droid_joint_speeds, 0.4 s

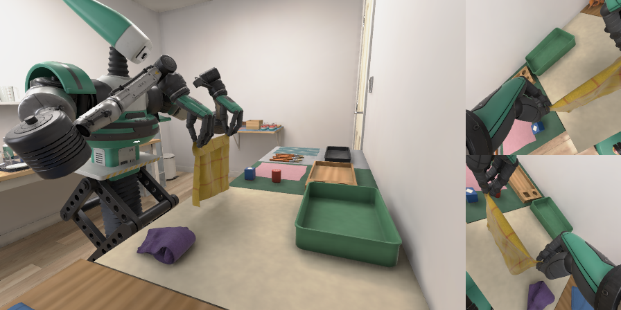R joints 74 37 -55 134 60 -104 59, 379 -39 237, -9 -3 -100, 93 37 -9, 0, tips 15 35 124, 21 49 125, 4 48 125, -13 47 122, -28 48 109. L joints 51 51 -26 142 60 -111 55, 380 167 239, -10 0 -99, -99 9 10, 0, tips 14 -39 124, 22 -49 125, 5 -49 125, -12 -47 122, -27 -49 109. Torso joints 235. Base. Camera 736 -624 352, -39 89 -22, 92 39 -4

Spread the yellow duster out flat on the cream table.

[0.06, 0.17, -0.32, 0.05, -0.07, 0.28, 0.08, 1.00, 0.000, 0.000, 0.000, 0.000, 0.000, 0.000, 0.000, 0.000, 0.000, 0.000, 0.000, 0.000, 0.000, 0.000, 0.000, -0.04, 0.33, -0.28, 0.08, -0.05, 0.40, 0.12, 1.00, 0.000, 0.000, 0.000, 0.000, 0.000, 0.000, 0.000, 0.000, 0.000, 0.000, 0.000, 0.000, 0.000, 0.000, 0.000, 0.000, 0.000, 0.000, 0.000]
